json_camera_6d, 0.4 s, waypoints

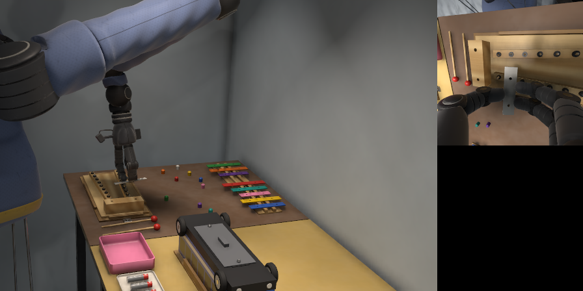R -268 107 1744, 12 99 8, -35 -4 94, 15, tips 0 -20 159, 15 17 160, -15 17 160. Base. Camera 719, 6 -95 -31
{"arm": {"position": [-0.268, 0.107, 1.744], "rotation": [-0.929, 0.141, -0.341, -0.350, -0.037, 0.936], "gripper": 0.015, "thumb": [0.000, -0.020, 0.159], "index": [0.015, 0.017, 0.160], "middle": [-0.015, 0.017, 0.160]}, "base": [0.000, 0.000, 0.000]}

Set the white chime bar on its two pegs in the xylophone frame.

{"arm": {"position": [-0.275, 0.112, 1.743], "rotation": [-0.930, 0.133, -0.343, -0.350, -0.034, 0.936], "gripper": 0.001, "thumb": [0.000, -0.011, 0.154], "index": [0.015, 0.009, 0.157], "middle": [-0.015, 0.011, 0.157]}, "base": [0.000, 0.000, 0.000]}
